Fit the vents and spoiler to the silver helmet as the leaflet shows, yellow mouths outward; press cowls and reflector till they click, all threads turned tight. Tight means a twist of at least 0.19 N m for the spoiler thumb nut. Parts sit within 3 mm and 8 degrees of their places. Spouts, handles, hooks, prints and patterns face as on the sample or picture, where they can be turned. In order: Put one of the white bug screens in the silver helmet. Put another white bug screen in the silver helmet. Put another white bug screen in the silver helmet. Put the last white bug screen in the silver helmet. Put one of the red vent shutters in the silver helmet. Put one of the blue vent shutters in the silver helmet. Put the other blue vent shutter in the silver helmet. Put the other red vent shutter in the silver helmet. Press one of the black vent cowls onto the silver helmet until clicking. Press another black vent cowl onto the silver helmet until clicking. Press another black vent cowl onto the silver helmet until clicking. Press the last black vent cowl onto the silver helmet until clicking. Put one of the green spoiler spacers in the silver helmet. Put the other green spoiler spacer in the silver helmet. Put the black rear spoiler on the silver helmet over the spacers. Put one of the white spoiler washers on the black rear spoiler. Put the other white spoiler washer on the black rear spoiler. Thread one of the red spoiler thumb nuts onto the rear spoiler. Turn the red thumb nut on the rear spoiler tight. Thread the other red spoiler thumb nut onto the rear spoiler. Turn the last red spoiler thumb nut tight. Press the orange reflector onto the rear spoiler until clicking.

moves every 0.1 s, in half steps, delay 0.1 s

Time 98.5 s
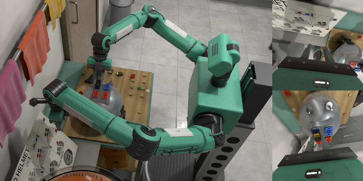C548 R477765491496593462600500490025e538725584 L445759424500600500510500600045e526710379

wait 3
R502502500
R502506502
R502508502
R502506502
R502506500
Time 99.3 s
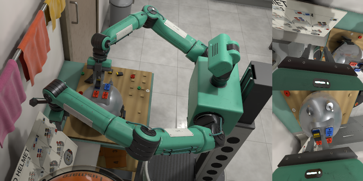C548 R477767492496593462600500490025e538726585 L445759424500600500510500600045e526710379

R502508500
R502510502
R502514502e498502498
R504520500e498504498
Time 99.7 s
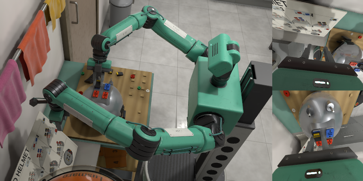C548 R477768492496592462600500490025e538726585 L445759424500600500510500600045e526710379

R504528500e494514498
R502532500e492516496
R502536500e494516498
Re494516498
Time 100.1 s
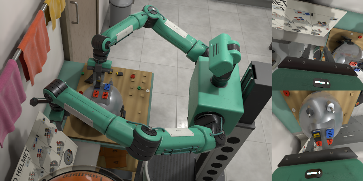C548 R477768492495592461599501490025e538726585 L445759424500600500510500600045e526710379

hold
hold
R502526500
R502516500
R502506500
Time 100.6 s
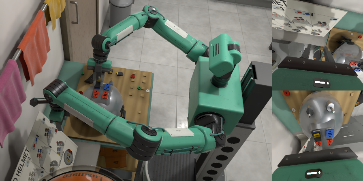C548 R477768492496592462600500490025e538727585 L445760424500600500510500600045e526710379

R502500500502500500510
R504500500502500500508
hold
R504496500
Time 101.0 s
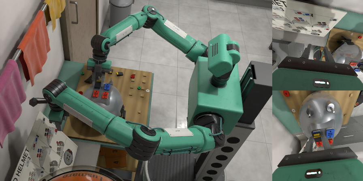C548 R477769491497593463600500490033e538726585 L444760424500600500510500600045e526710379

hold
hold
hold
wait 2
R502486502
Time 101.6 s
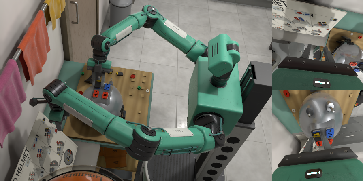C548 R477768491497593463600500490033e538726584 L445759424500600500510500600045e526710379

R502472504
R505462516504500500500
R507462534506500500507
R512484568510502500500
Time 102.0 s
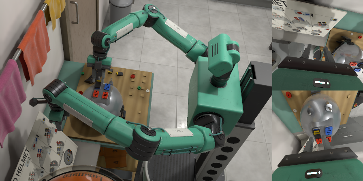C548 R477762495497594465600500490040e539723585 L445759424500600500510500600045e526710379

R517512597514502500500
R518532611516502497500
R518542611518502497500e532510553
R519552607518504497500e532512551
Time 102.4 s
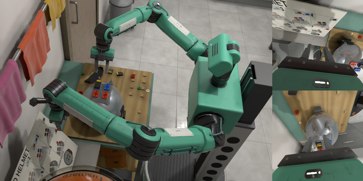C548 R480767516497597475599500488040e546724597 L445759424500600500510500600045e526710379

R519556603518504497500e532516549
R517562601516502497500e527522545
R517566599516502497500e525524541
R517570596518502497500e525526539
